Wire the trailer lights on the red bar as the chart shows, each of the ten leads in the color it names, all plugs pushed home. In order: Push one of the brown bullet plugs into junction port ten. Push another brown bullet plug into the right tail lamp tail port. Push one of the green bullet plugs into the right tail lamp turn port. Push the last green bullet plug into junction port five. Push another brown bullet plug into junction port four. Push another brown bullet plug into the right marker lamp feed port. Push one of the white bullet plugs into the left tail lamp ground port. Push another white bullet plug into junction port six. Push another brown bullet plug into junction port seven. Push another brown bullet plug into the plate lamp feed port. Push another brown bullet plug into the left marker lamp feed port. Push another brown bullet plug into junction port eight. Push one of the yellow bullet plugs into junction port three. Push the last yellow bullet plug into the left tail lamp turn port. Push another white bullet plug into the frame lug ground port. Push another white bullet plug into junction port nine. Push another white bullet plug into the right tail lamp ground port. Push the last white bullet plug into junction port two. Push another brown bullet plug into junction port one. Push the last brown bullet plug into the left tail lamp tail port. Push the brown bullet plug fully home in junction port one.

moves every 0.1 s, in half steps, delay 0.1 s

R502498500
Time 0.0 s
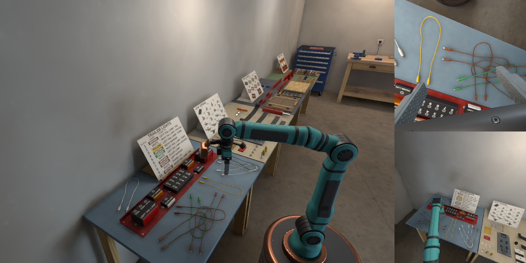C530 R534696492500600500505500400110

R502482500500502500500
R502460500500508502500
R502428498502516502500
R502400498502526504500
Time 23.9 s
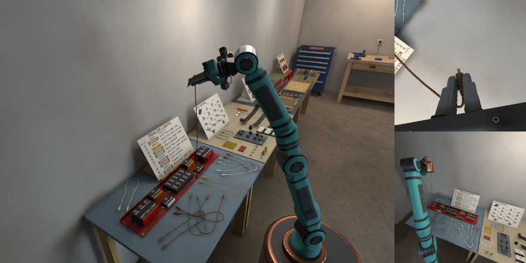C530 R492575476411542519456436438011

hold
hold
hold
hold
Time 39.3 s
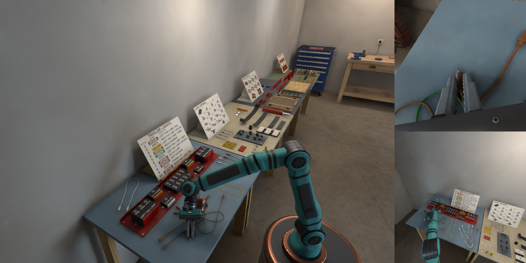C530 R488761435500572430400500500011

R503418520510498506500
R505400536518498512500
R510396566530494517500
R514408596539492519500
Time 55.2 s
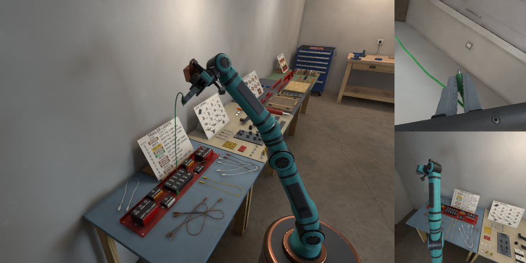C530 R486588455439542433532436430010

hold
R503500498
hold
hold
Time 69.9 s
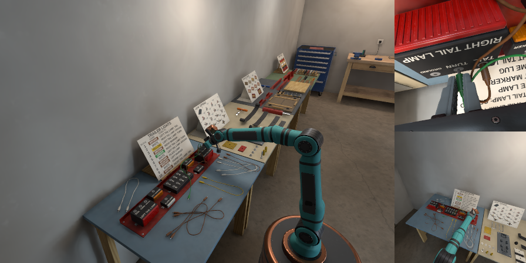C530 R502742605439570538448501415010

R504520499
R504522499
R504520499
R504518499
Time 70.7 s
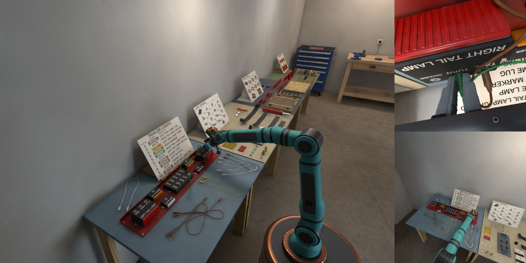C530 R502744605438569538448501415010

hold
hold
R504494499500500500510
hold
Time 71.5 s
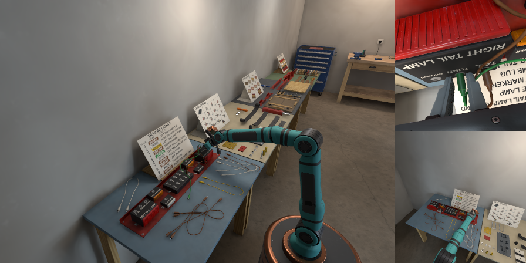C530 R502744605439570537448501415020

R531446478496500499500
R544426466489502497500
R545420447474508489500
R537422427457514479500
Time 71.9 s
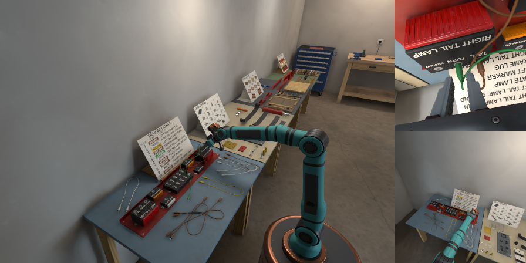C530 R508735601440572535447498415020

R521436408442520468500
R505456392436528461500
R491474384439536458508
R481488375446542459500
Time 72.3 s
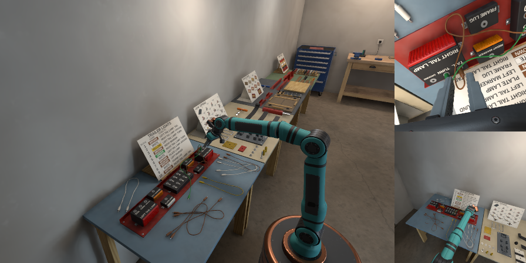C530 R511725585459590514434482427020

R474494371451548464511
R472498368455554470500
R470500365458556477507
R470504364457556483500
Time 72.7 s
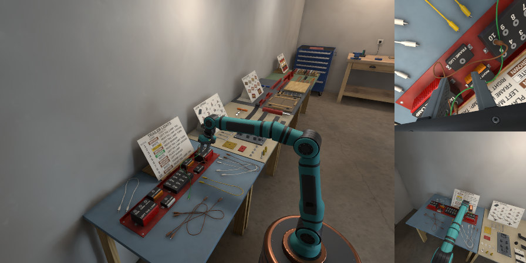C530 R506724563479598496412479456042

R470512366451554488508
R471524374443550489500
R473536383438544488506
R475548394436536484500
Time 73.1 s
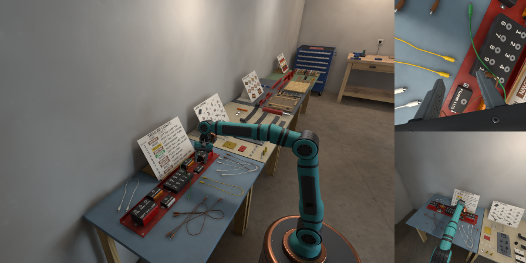C530 R501727540482595473402480493057

R480552411439528481500
R484554427447520481500
R487548441456514483500
R489540452468510485500
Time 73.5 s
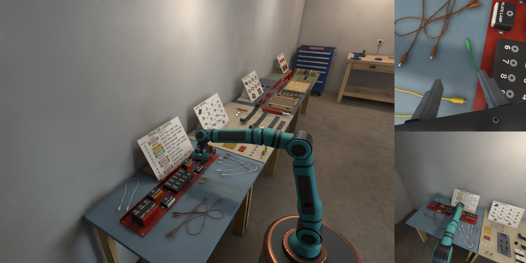C530 R497736524485582445401492515057

R494530466479506489500
hold
R501504493
hold
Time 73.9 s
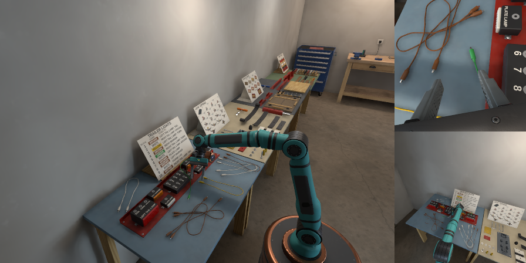C530 R496741519487576436402500519057

hold
hold
R493508486498504501489
R484522472498510501478
R470538455496518502500
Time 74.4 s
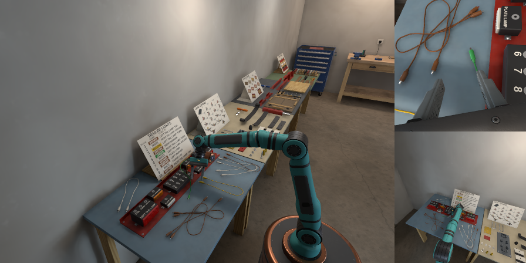C530 R495742518487575436402500520042

R463546443496524502495
R460552438494528501500
R460554440494528501500
R468552449495522503500
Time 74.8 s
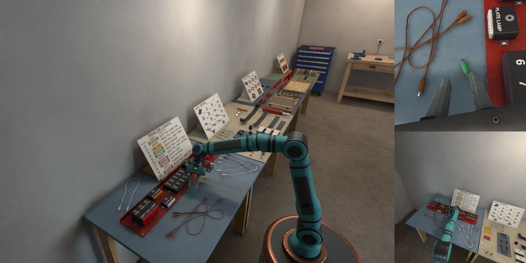C530 R488751508477573436406500534030

R476548460497514502500
R486538473
R493530482
hold
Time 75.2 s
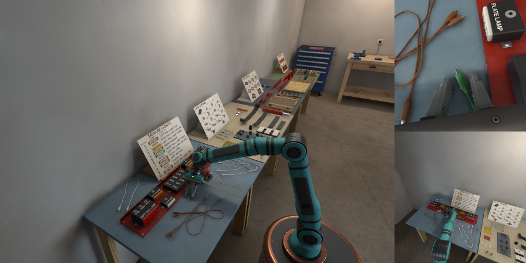C530 R484760502471572437409501542030

R501504494
hold
hold
R500498497500500500471
hold
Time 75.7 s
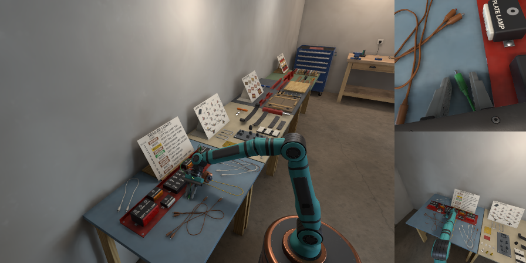C530 R484761501471572437409500542030

hold
hold
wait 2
R503476500
R504450502504500502500
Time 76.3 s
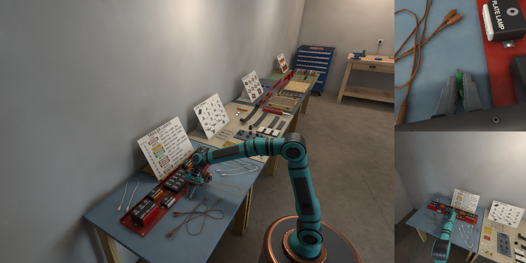C530 R483761501471572437409500542011

R505416506518498506500
R505398509536494509500
R503386519555490511500
R496382531570486510500
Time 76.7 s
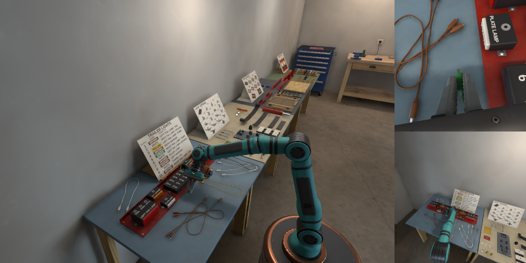C530 R484750502470576443409494540011

R488392551580484511500
R478410569585482507500
R470438586588480503500
R466460598588478497500
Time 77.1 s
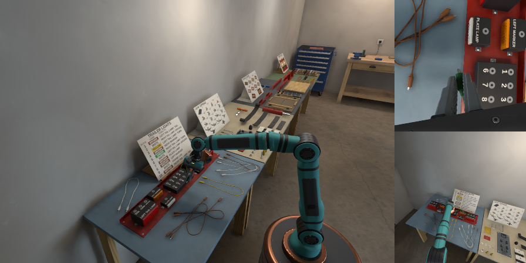C530 R482731510469593479406474523011

R461484604588478492500
R462502607587478486500
R463530602586480481500
R467552596583482477500
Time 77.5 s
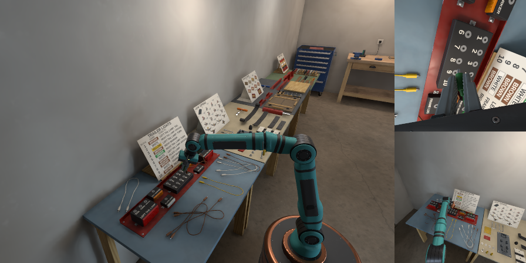C530 R476727528473593524404473495011

R474576581573486476500
R483584567562488476500
R489578560543492483500
R490564556527496489500
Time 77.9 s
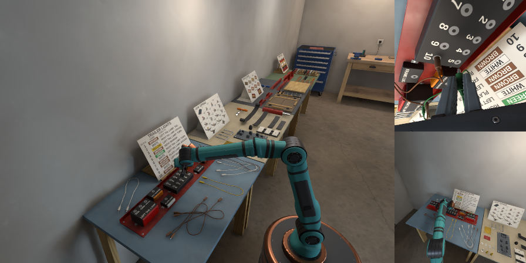C530 R470738544481577561403493478011

R491540551513498494500
R493520542505500498500
R496504525
hold
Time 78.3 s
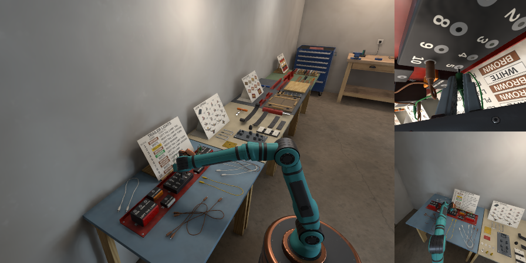C530 R468747553484570570403502475011

hold
hold
R503500499
R502502501
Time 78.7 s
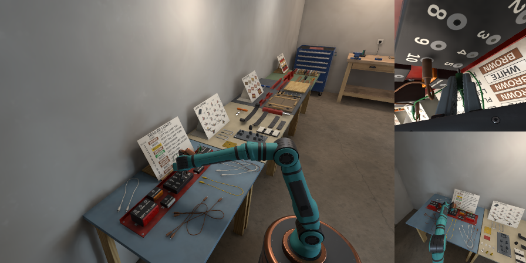C530 R468747554483570570403501476011

R502506501
R500508500
R501510498
R501512498
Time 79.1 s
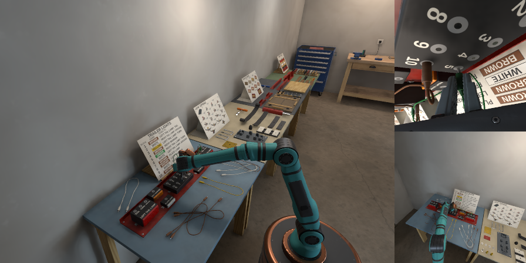C530 R468749555483570570403501476011

R503516499
R503520499
R503520499
R503522499
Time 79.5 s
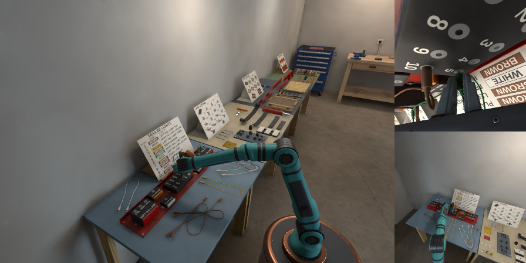C530 R468750555482569571403500475011

hold
R503512499
R503504499
R503498499497500496500
R503496499
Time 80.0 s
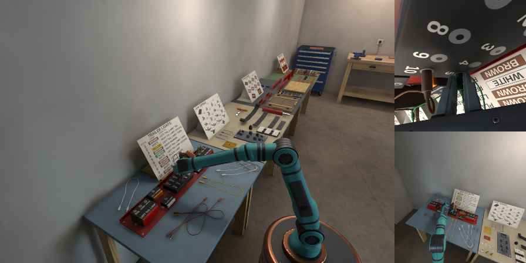C530 R468751555483569571403501476011

hold
hold
R503496499500500500510
R503496499500500500509
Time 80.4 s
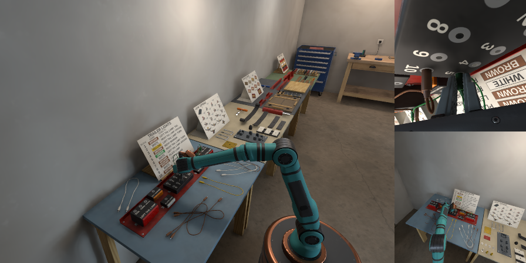C530 R468751555483570570403502475011

hold
hold
R503494495
R504478484
R507458470499500502500
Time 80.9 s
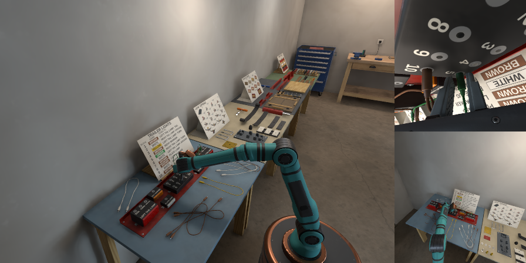C530 R468751555484570570403502475020

R511434449493502505500
R516420431482504509500
R516418411459508512500
R514428393441514515500
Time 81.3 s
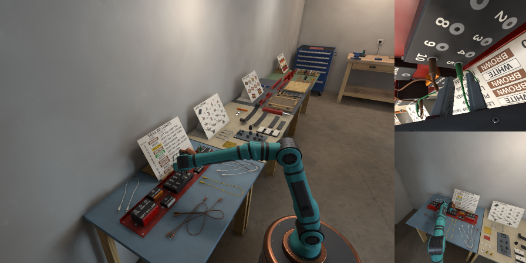C530 R469741547483572567403498477020

R509446379428520514500
R505466369425526513500
R502484361430534509500
R503492356436540506503
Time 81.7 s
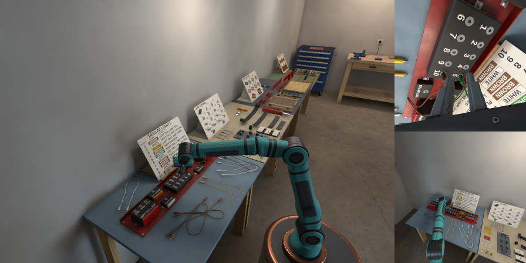C530 R471731527481591537402483491020

R501496350444544506500
R502498348450546507500
R502498348454546511500
R502500348455546517500
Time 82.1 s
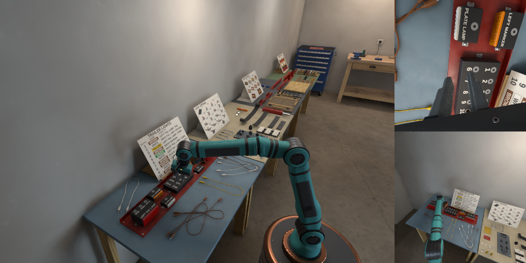C530 R471731501482598509405481523023

R502506351450544523500
R500512356444540527500
R501522368437534527500
R500532382434526526500
